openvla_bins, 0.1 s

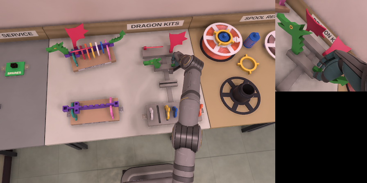R 183 -136 1061, -8 36 93, -11 -93 35, 19, tips 13 24 105, 18 55 106, 3 55 105. Base. Camera 981, 3 -35 -93

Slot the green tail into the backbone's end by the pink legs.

128 128 129 128 128 128 45 128 130 128 128 125 128 128 126 128 128 128 128
